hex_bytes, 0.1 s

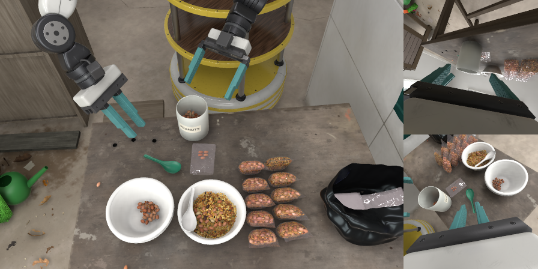R -188 619 478, 48 83 -27, -49 0 -87, 26. L -12 627 612, -45 50 -74, 85 0 -52, 110. Camera 744, -4 81 59, 100 5 0

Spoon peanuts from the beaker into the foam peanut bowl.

done
